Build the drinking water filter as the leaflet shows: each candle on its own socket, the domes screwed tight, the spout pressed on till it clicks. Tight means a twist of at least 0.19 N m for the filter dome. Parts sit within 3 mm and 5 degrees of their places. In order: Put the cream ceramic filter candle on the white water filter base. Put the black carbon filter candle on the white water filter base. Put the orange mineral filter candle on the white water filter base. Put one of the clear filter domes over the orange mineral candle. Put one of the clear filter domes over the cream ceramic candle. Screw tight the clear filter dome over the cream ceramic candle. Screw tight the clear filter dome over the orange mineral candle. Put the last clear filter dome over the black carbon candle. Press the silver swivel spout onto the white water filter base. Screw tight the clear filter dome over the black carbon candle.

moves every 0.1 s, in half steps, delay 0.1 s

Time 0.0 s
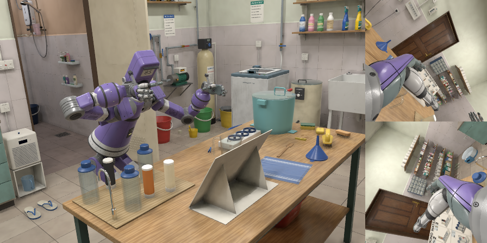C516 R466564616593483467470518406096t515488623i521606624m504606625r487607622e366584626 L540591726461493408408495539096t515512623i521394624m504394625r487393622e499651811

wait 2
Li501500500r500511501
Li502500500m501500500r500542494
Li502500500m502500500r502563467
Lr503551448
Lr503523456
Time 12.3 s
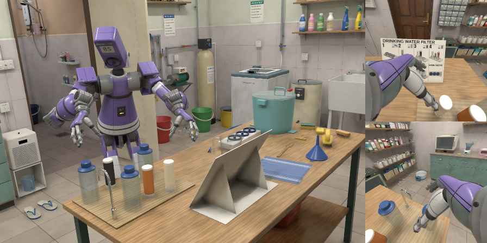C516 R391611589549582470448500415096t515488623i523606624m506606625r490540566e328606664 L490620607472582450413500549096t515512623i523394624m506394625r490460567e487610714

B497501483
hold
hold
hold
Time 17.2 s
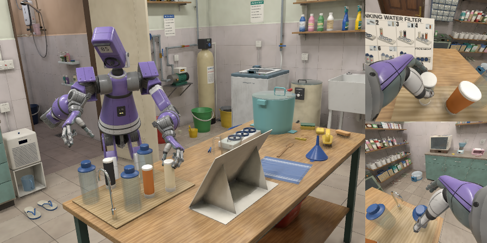C516 R384611590548582468444500417096t515488623i523606624m506606625r490540566e322606670 L477649598468579448415500553041t515483625i524428626m506427625r490460561e475621712

R505512513500492500500t500502500m500499500 L533432540500494500500e542496524
R512528525500482500500t500507502i500494502m500496501r500500499 L546420553500490500500r500499497e548496533
R524550543500466500500t500503501i500495500m500496500r500501500 L553414564500490500500e551490535
R533570562500452500500t500508501i500492500m500490500r500500501 L557408569500488500500e553484536
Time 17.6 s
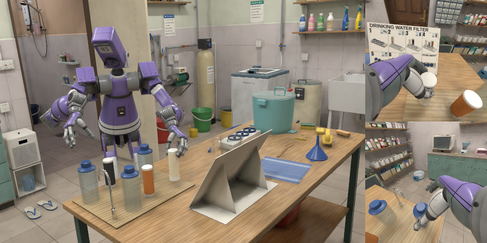C516 R385614592549582471449500414096t515491624i523601626m506604625r490540566e320607671 L484636606470579447413500549041t515484625i524428626m506428625r490459558e483620716

R536580571500444500500t500511500i501491499m500489499r500500501 L560406571500488500500t502484497m500507498r500499499e552480534
R536578568500446500500i501491500m500488500 L560408571500488500500e549476531
R529560554501458498500t500507499i500496500m500495500 L557414566500490500500e544472528
R518538537501472498500i500497500m500496500 L551424557500492500500e538472522
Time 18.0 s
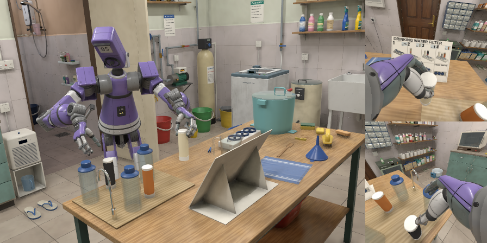C516 R392629607556582491484500401073t515503625i524590625m506591625r490540566e311612679 L496618620475579444409500541041t515483624i524428626m506427625r490458556e494617724

R509520518 L536444542502494501500
R502506504500496500500t500506500i500496500m500495500r500500498 L523464526502496501500
Rt499500500i500500499m500499500r500500499 L513476514
Ri500501500 L504492505500498500500
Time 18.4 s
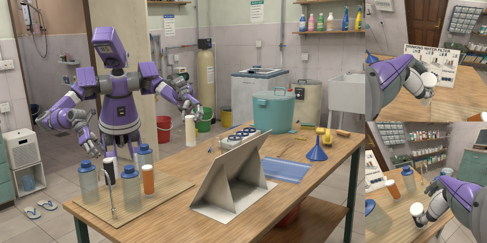C516 R395635612557582498496500400066t515506624i524587625m506588625r490540566e309614681 L504606629478579443407500537041t515483624i524428626m506427625r490458556e500612727

Rr500500501
Rt500499500
R500502500 L500500500
R504508501
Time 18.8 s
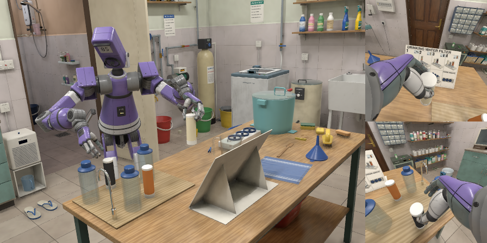C516 R395635612557582498497500400066t515506624i524588625m506587625r490540566e309614681 L505605630478579443407500536041t515483624i524428626m506427625r490458556e500612727

R509516501501500503500i500499500
R516526501501500506500
R523536501501500506500t500502500i500498500m500499500
R526542501499500504500t500505500m500498500r500500499
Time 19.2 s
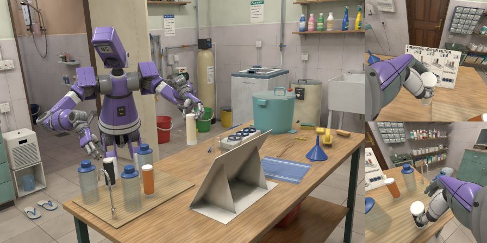C516 R397638612556583498497500400066t515506624i524587625m506587625r490540566e311615681 L505605630478579443407500536041t515483624i524428626m506427625r490458556e500612727

R522540500t500502500i500498500r501500500
R517536500499500502500t500503500i500498500m500498500r500500499
R514530500t501500500r500500501
R510520500t500499500
